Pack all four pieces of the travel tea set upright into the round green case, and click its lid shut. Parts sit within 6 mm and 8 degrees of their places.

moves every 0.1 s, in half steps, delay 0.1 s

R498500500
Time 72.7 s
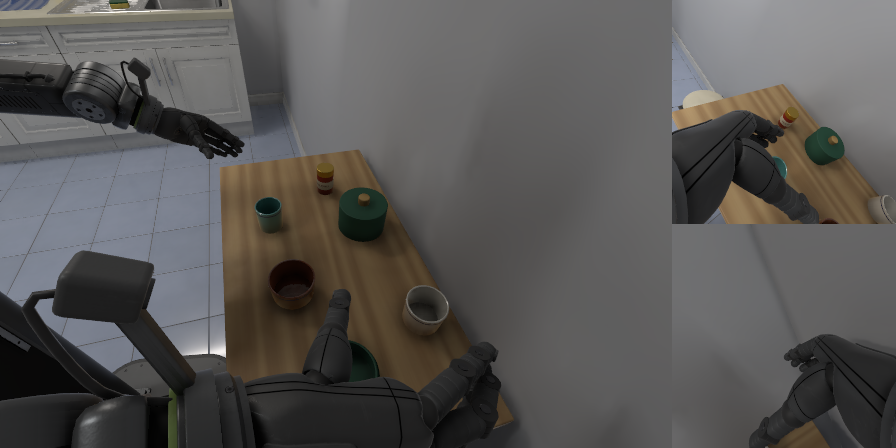C546 R512553276547540578587490452080t513490603i518589604m503590605r489590602l476588586e404571242 L450585378579545458474463411081t513510603i518411604m503411605r489410602l476412586e335547370

R498504500 L498504500
R498518500e500518500 L498518500e500518500
R500536500e500536500 L498538500e500536498
R500554500e498550500 L498554498e500552498
R500562500e496554499 L500560498e500556498
R498560500e496554499 L500558500e500556498
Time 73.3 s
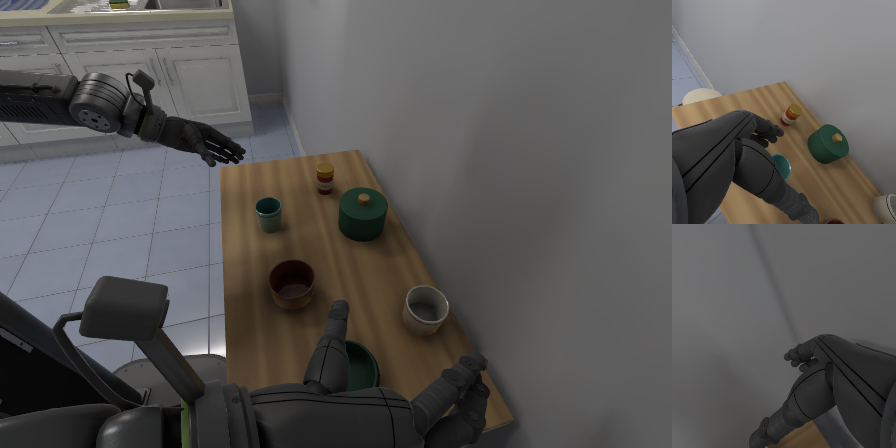C546 R512558276547540578587490452080t513490603i518589604m503590605r489590602l476588586e404575242 L450590378579545458475463411081t513510603i518411604m503411605r489410602l476412586e335552370

R498550498e500554500 L500550500e500552502
R498532498e506546501 L498534500e497544504
hold
hold
hold
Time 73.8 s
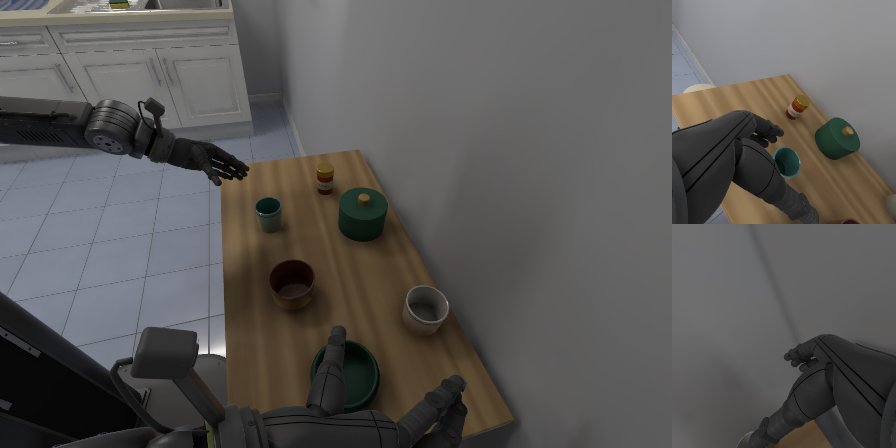C546 R512567276547540578587491452080t513490603i518589604m503590605r489590602l476588586e404586242 L450600378579545458474463411081t513510603i518411604m503411605r489410602l476412586e335562370

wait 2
Lt500503499i500496498m500498499
Lt500510495i500489494m500493496r500496498l500498499
Lt498515491i500485491m500485491r500492496l500494496
Lt500517487i500482487m500484489r500484490l498487490
Lt500512490m500489492r500484488l498486487
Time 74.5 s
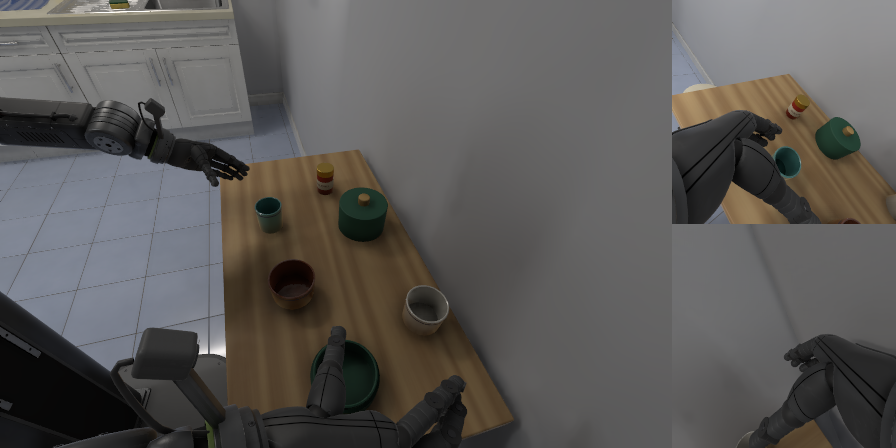C546 R512567276547540578587490452080t513490603i518589604m503590605r489590602l476588586e404586242 L450600378579545458474463411081t512522597i518402600m503400600r489404599l476409583e335562370

Li500492492m500492493l499490490
Lr500493494
Ll499497496
L500500498l499497496
L507504491502502500500
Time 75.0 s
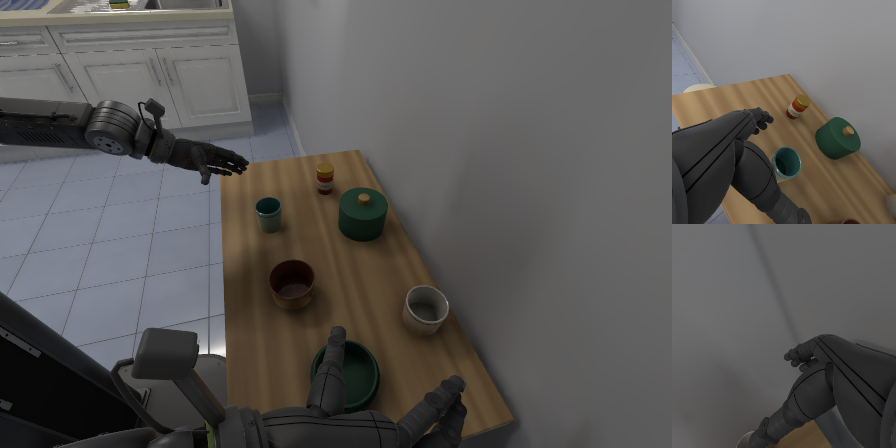C546 R512567276547540578587490452080t513490603i518589604m503590605r489590602l476588586e404586242 L450600378579545458474463411081t512531589i518390590m503390591r489389588l475397573e335562370

L525518469507510505500
L553534435517520509500
R500500500 L585542396526534512500
L611540361537546512500
L624524339547554511500
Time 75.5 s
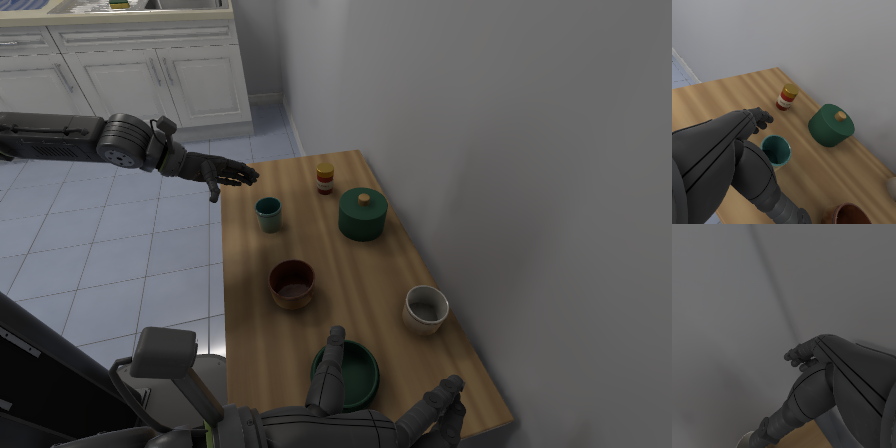C546 R512567276547540578587490452080t513490603i518589604m503590605r489590602l476588586e404586242 L460606365571554454465470411081t512531589i518390590m503390591r489389588l475396571e348574367

L620504339552556506500
L604486354550552504500
L574480388542542501500
L543484432527526498500
L517490468512514498500
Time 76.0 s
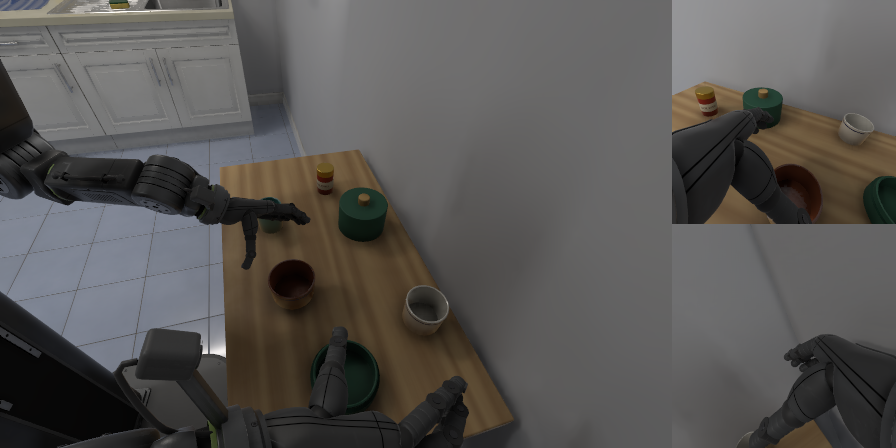C546 R512568276547540578587491452080t513490603i518589604m503590605r489590602l476588586e404586242 L480607337553571453437495422081t512531589i518390590m503390591r489389588l475396571e370584361

hold
hold
L500498500500500500500
hold
L498500500t500498501i500503502m500502502r500503502l501503503
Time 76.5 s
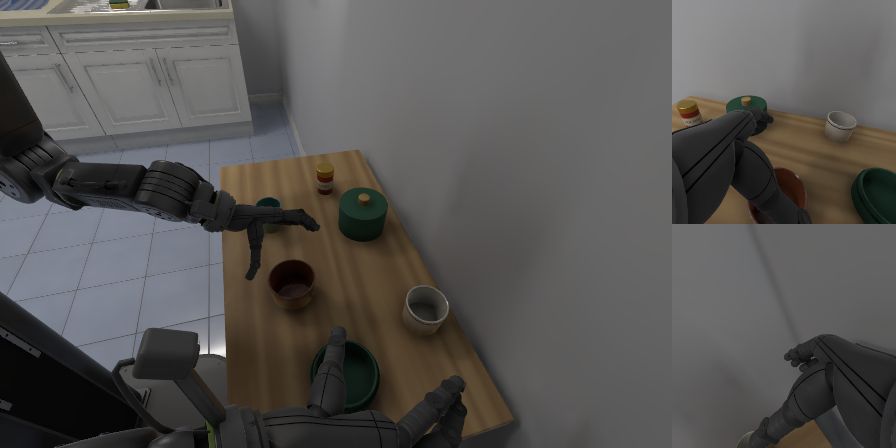C546 R512568276547540578587490452080t513490603i518589604m503590605r489590602l476588586e404586242 L482606333550573454433500426081t512531589i518390590m503390591r489389588l474396571e373585360

L498514500t500496504i500506504m500505504r500505504l502505505e503500517
L496530501i500505504r500505504l502505505e507498531
L498552502t500497503i500504503m500504504r500505504l501502502e513498545
L498568502t500498502i500503503m500504504r500505504e512498538
L498574502t500498501i500504503m500504503e509498522
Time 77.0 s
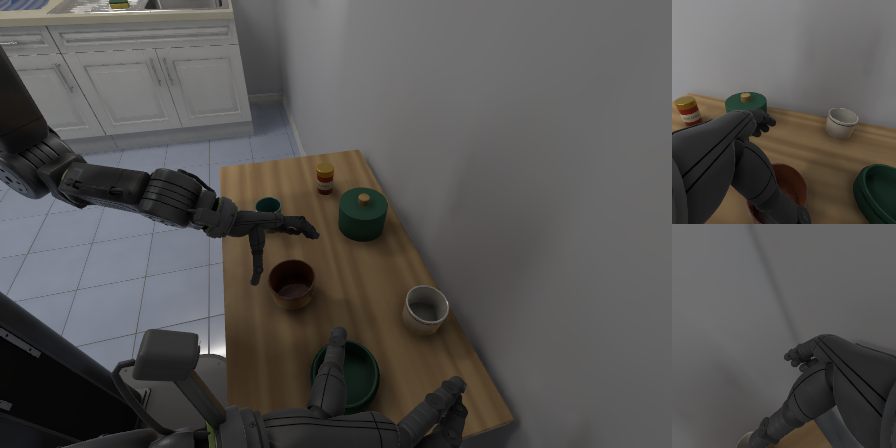C546 R512568276547540578587490452080t513490603i518589604m503590605r489590602l476588586e404586242 L482612333550573455433500426081t512527593i518396594m503395595r489395592l477403579e375584366

L498568502t500497501m500503502e508500513
L496554499t500497502i500501500m500501500r500501501l500499499e508500511
L496540499t500497502i500502501m500502501e510500514
L496524501t500502499i500500501m500501500e509500509
L498512500t500499500i500499499e505500505
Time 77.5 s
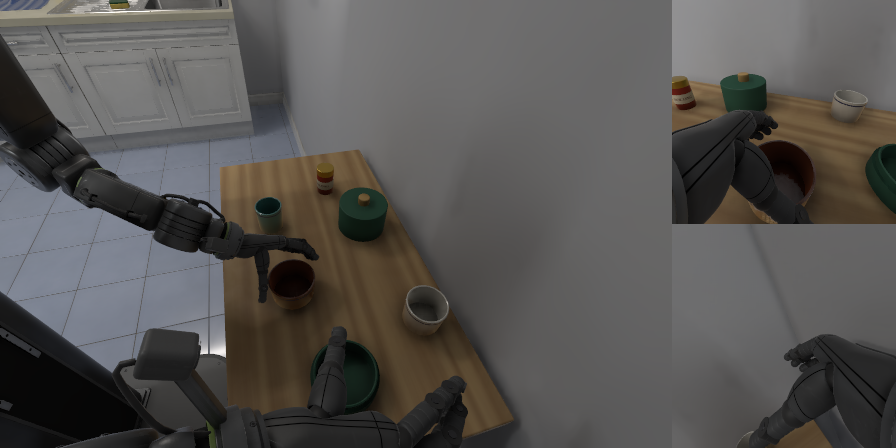C546 R512568276547540578587490452080t513490603i518589604m503590605r489590602l476588586e404586242 L482624333551573455433500426081t512523596i518399597m503398598r489398595l477402578e376584368

Lt500493503i500504502m500503501
Lt500500501i501500500m500499500
Lt500500501i500502501m500499500
Lt500493503i500505502m500502501
Lt501482507i499510504m500506502
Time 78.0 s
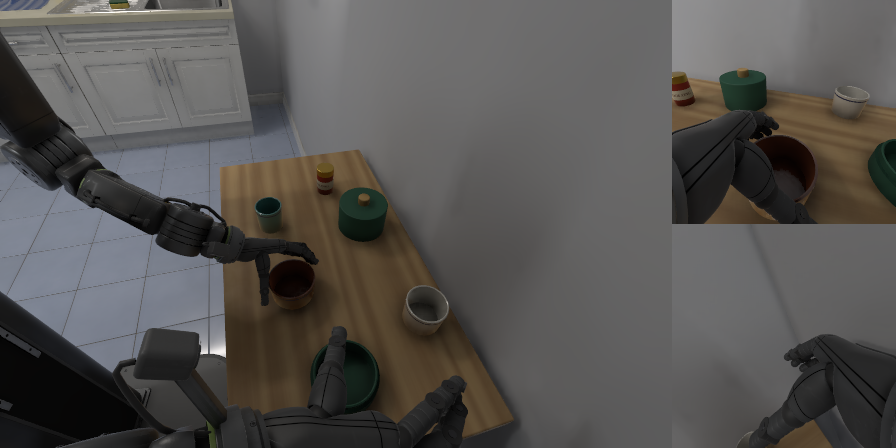C546 R512568276547540578587490452080t513490603i518589604m503590605r489590602l476588586e404586242 L482626333550573454433500426081t512522597i518401598m503399598r489398595l477402578e377584369

Lt500502499i500497499m500499500
L498498502m500497499
L498496502
hold
hold
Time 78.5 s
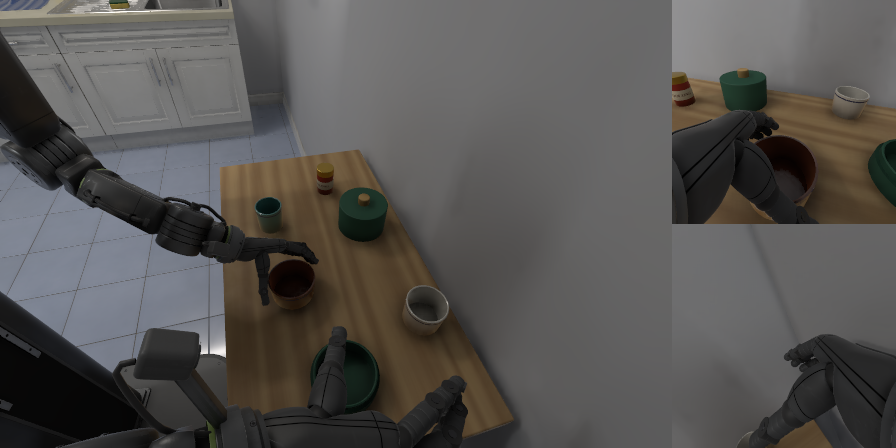C546 R512568276547540578587490452080t513490603i518589604m503590605r489590602l476588586e404586242 L482625334550573454433500426081t512521597i518400598m503399598r489398595l477402578e377584369

hold
L498500500t495500500m500504504r498500501l494498498
Lt490495502m500508503r497493496l493498498
Lt491488505m500510503
Lt492487504m499511502r499493496
Lt497483505m500504504r499496498l498498497
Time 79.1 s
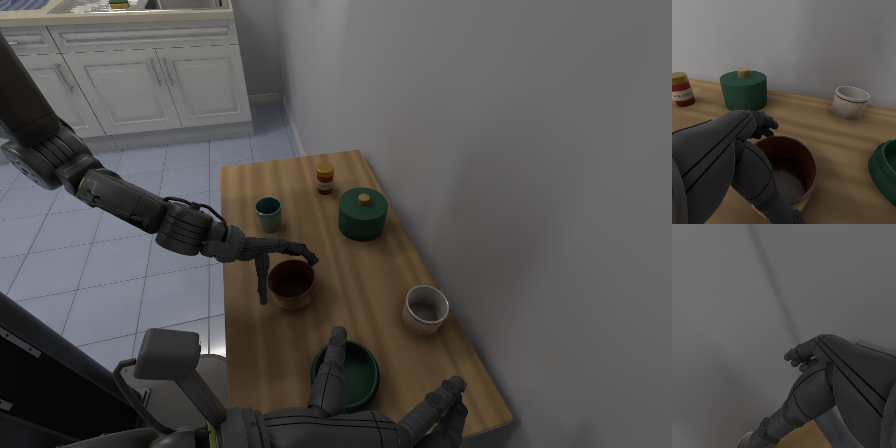C546 R512568276547540578587490452080t513490603i518589604m503590605r489590602l476588586e404586242 L482625334550573454433500426081t503515600i518399597m503407601r487392592l470402578e377584369

Lt500479504m500504503r500497498
Lt500482504m500510502r500497498
Lt498481502r500497498l499497497
Lm500514501
Lr500498499
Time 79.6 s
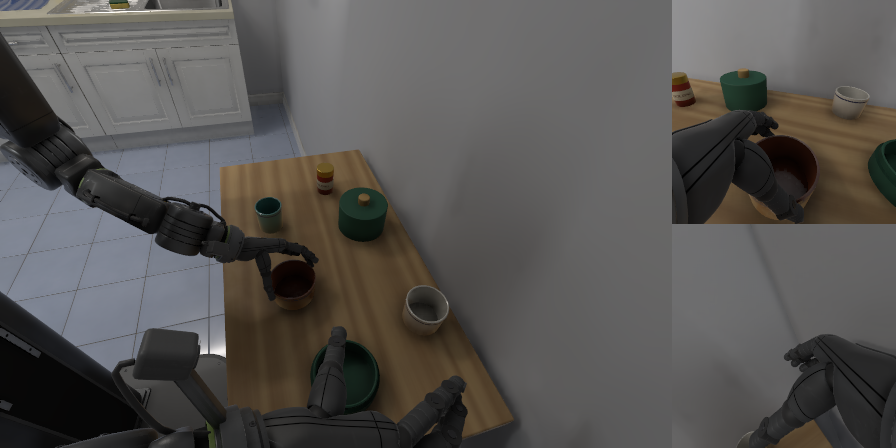C546 R512568276547540578587490452080t513490603i518589604m503590605r489590602l476588586e404586242 L482625333550573454433500426081t501502604i518399597m503407604r487387589l470401577e377584369

Lt500486502r500498499l499498497
Lr500498499l499498497
Lr500498498
hold
L498492500
L501478496500502500500
L509462483500508500500
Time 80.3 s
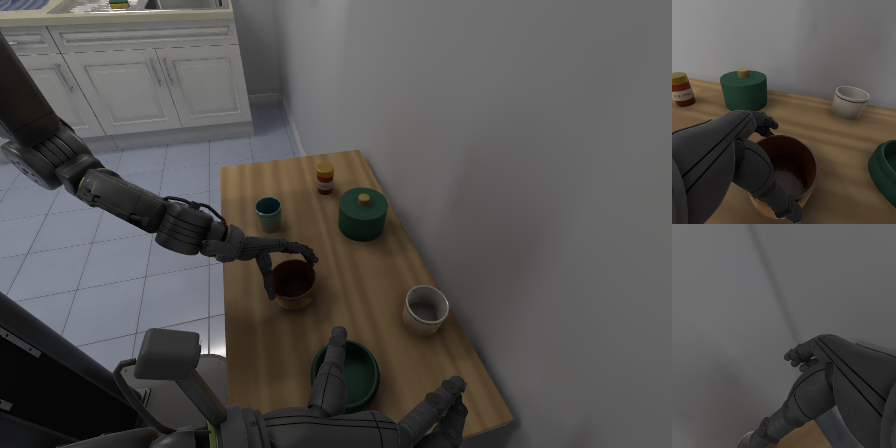C546 R512568276547540578587490452080t513490603i518589604m503590605r489590602l476588586e404586242 L482624333550574454433500426081t499501603i518399597m503406603r486383586l469399575e377584369

L523450459500516500500
L536446439500526500500
L547450420500536500500e581502513
L552456415500542498500e593498516
L552464415500544498500e599494515
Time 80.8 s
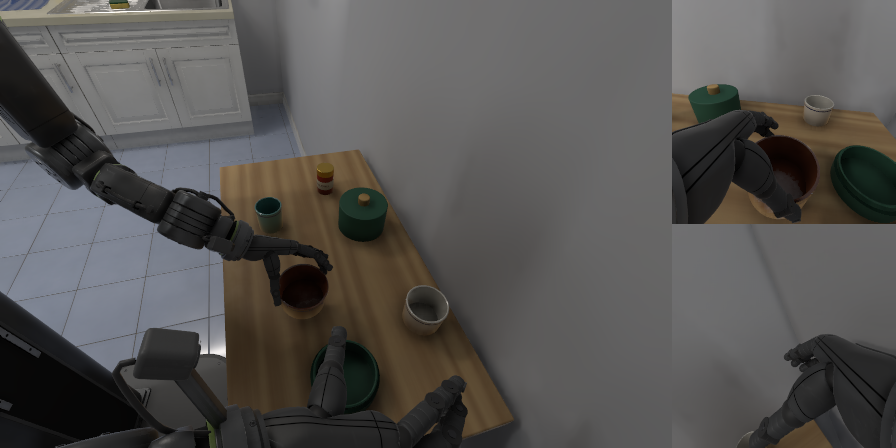C546 R512568276547540578587490452080t513490603i518589604m503590605r489590602l476588586e404586242 L490615320540574446420500440081t499501603i518399597m503406603r486383586l468399574e389585371

L552470415500544500500e602490510
L552474413500544500500e607484504
L552482411500544500500
L553490409498540500500
L547500422498532500500
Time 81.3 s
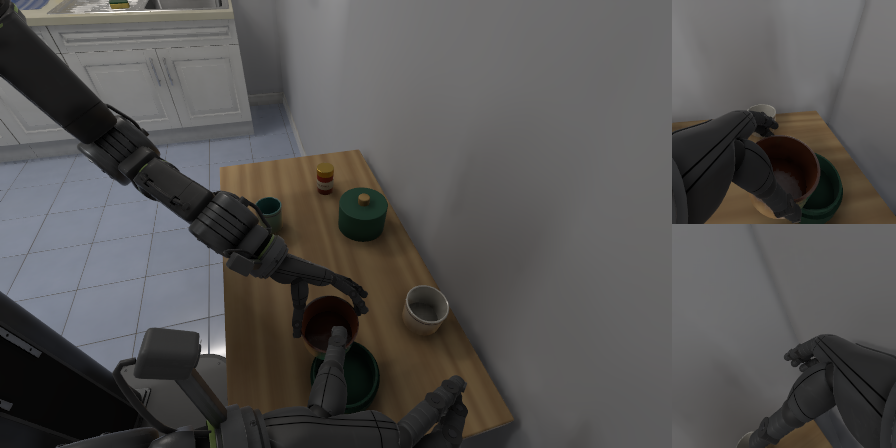C546 R512568276547540578587490452080t513490603i518589604m503590605r489590602l476588586e404586242 L499611303524574437406500465081t499501603i518399597m503406603r486383586l468398574e406583372

L533512442500522500500
L519514467
L508510485500506498500
hold
hold
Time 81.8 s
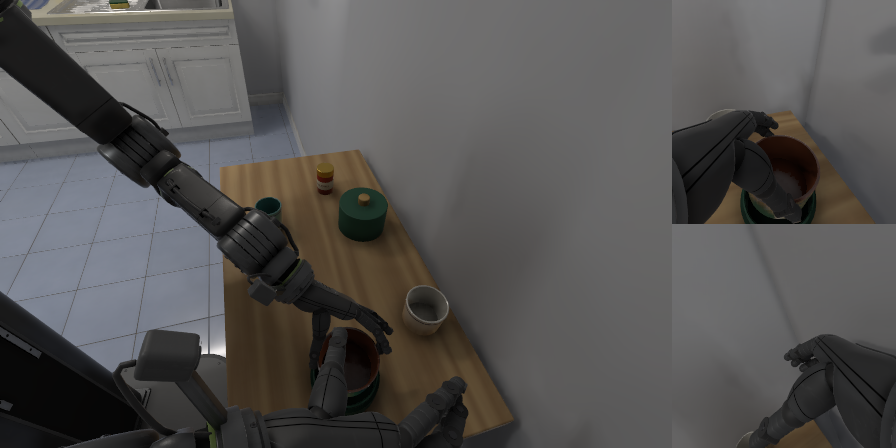C546 R512568276547540578587491452080t513490603i518589604m503590605r489590602l476588586e404586242 L505613293515574434403500477081t499501603i518399597m503406603r486383586l468398574e418580367

hold
L497514504492500499500
L497530508486500498500
L497546508486500498500
L495552505
